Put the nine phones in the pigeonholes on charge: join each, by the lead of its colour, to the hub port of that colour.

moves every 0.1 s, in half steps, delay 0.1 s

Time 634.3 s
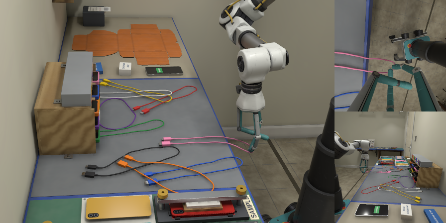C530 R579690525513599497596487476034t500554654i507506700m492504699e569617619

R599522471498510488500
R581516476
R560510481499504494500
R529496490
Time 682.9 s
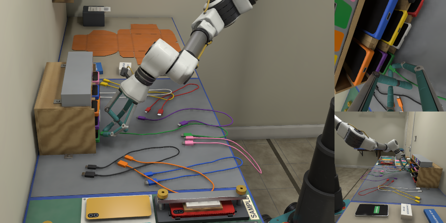C530 R461674517445583491583556507039t500554654i511506698m490507698e551602599

hold
hold
hold
hold
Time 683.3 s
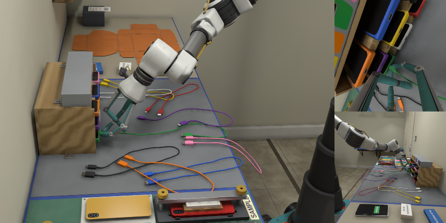C530 R461674517445583491583556507040t500554654i511507698m490508698e551602598

hold
Ri507504500m493504500
Ri510506500m490506500
Ri513507500m488507500
Ri503502500m496502500
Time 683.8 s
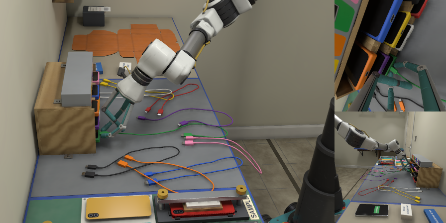C530 R459675517445583491583556507051t500554654i518511698m483512698e551601598

Ri496497501m503497501
R504496499i494496501m505495501
Ri496497501m504496501
hold
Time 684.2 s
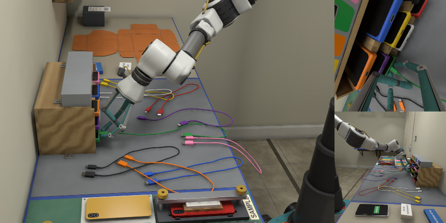C530 R459675517444583491583556507048t500554654i516510699m484510699e551602598

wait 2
R508494499
R512490500
R523486503
R533480505
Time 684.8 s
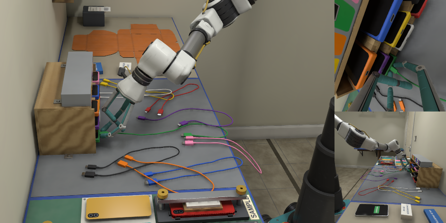C530 R460674517444583491583556507046t500554654i516509699m485509700e551602599

R556468512500502500500
R580456521500504500500
R597454538502508500500
R604458560502514502500
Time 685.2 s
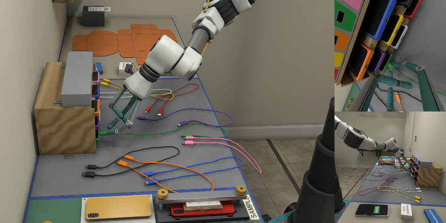C530 R466671518444583491582556506046t500554654i516509699m485509700e552602604

R602468578502520502500
R598476589502524502500
R595480595504526499500
R593484598504528499500
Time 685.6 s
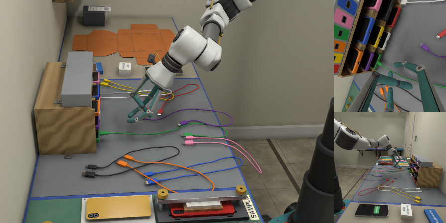C530 R483665530443582498582557498046t500554654i516509699m485509700e556603619

R589488598504528499500
R583494595504528501500
R563508586504526501500
R541522571504522501500
